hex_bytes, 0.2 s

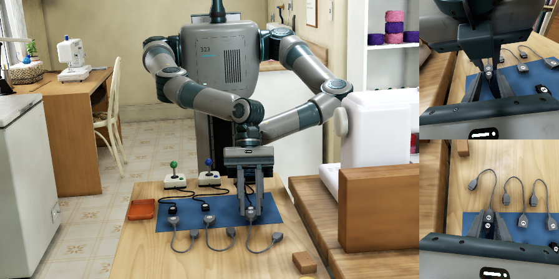R 72 552 1214, -3 92 -40, -100 0 9, 29. L 75 555 1253, -7 47 -88, -100 -1 8, 40. Camera 587, -2 28 96, 100 6 0

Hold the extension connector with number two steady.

800800800800800800FFF80B8057FC800800800B04
